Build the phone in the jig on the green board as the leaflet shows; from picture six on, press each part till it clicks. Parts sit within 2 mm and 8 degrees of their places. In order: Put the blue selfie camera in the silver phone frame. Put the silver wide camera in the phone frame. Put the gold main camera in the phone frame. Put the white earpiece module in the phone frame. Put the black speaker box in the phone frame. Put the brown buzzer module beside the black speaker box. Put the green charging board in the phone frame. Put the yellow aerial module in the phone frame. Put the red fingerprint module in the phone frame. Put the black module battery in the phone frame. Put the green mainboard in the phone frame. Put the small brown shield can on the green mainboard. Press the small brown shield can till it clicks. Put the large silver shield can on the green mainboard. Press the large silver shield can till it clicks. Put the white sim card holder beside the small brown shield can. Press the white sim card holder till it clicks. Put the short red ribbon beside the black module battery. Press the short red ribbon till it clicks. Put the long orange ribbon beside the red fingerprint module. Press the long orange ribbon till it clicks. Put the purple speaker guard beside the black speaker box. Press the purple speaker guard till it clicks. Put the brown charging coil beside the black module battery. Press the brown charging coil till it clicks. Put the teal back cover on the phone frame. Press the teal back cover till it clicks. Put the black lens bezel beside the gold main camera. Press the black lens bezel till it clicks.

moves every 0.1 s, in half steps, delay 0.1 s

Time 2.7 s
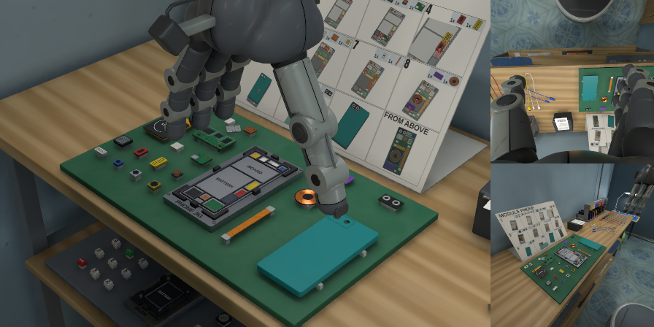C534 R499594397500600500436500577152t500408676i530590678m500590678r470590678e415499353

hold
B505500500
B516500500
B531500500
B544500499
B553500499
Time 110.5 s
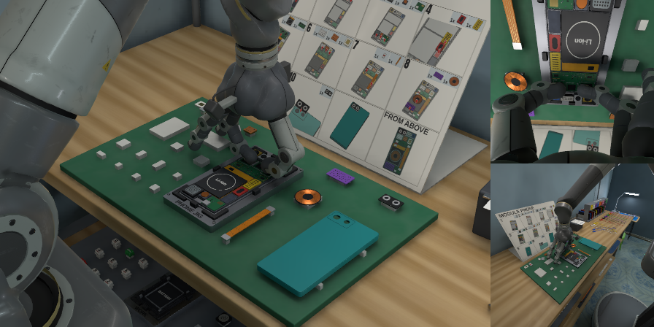C534 R500666497501600500430500571016t500478658i530614665m500518660r470614665e487529426

Rt500499500m500501500r500499500
Rt500497500m500502500r500499500
Rm500503500r500499500
hold
hold
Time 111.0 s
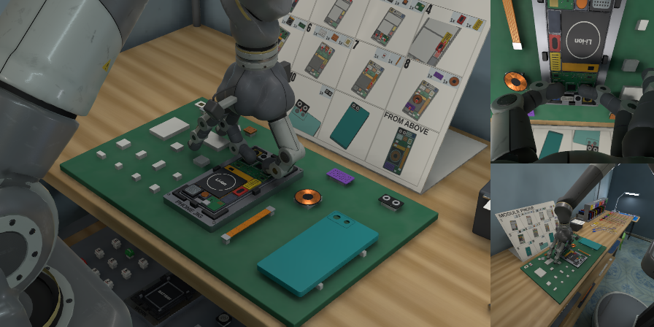C534 R500666497501600500430500571021t500476658i530614665m500520660r470614665e487529426

Rt500499500
Rt500499500
R500490502
R498478506t500501500
R496474524t500501500i500504497m500501500r500505497
R495480544i500507495r500508494
R493490564i500508494r500508494
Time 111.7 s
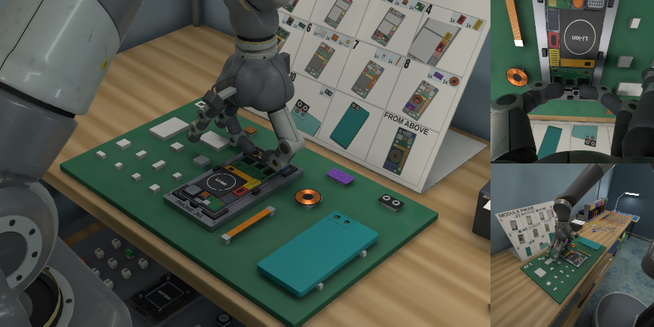C534 R500662499501600501430500571022t500475658i530615665m500521660r470615664e486528426

R493496576i500507494m500499500r500506494
R491498578t500502499i500502499m500497499r500501499
R491500576t500502500i500503498m500498500r500502498
R493502566i500499501m500498499r500500501
R495506554i500501499m500500501r500502499
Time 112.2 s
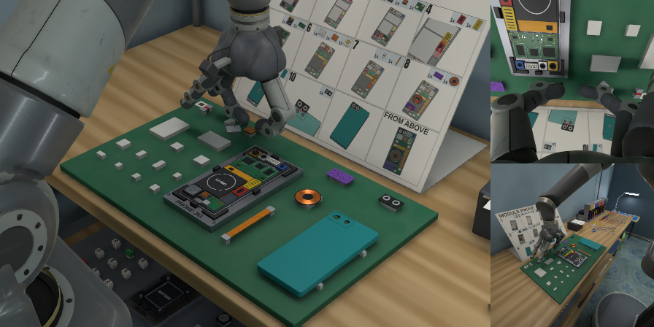C534 R498660519500600500430500571019t500477658i530624658m500520660r470623658e485538437

R499510536m500501500
R498512522i500504496
R498508510
R500502502
Ri500504496r500502498
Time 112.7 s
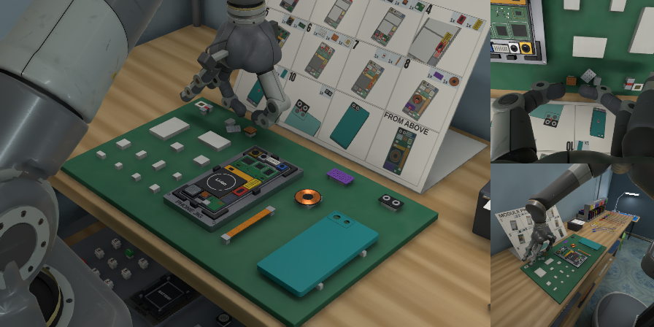C534 R497663528501600500430500571019t500478658i530622659m500520660r470623658e484544444

hold
R500502500
R500512500
R502520500e512514504
R502520500e512514504
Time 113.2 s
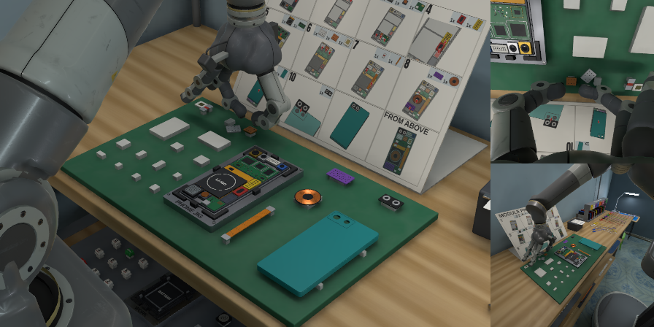C534 R497664528501600500430500571019t500478658i530622660m500520660r470623659e484545444

R502516498e506510504
R498510500500500502500e500506504
R498506500e500504502
Re500502500
Rt500504500i500503497m500496500r500502498
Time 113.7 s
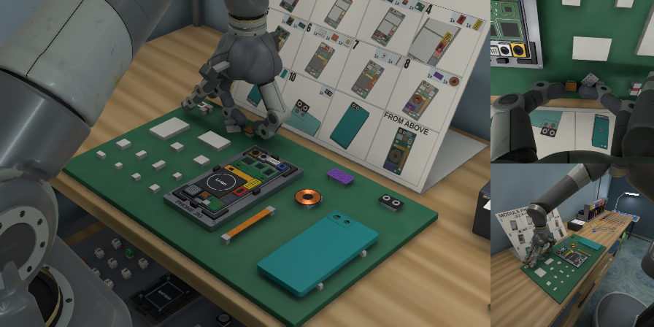C534 R497668528500600500430500571019t500478658i530622660m500520660r470623659e485548445

R500500498t500505500m500495500
Rt500505500m500495500
Rt500504500m500495500
Rt500503500m500495500
Rt500499499i500503498m500498499r500502498
